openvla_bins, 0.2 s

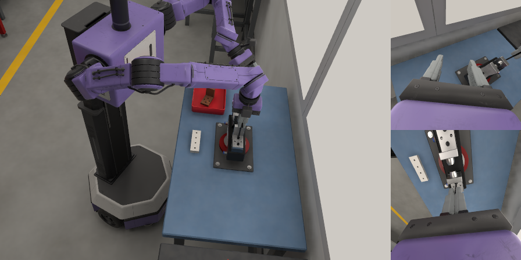R 169 -26 1235, -7 64 76, 99 12 -2, 4. L 241 -197 1360, 57 81 12, -66 55 -52, 60. Base. Camera 1980, 7 -64 -76

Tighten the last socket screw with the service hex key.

128 125 124 129 118 115 1 128 128 128 128 128 128 162 128 128 128
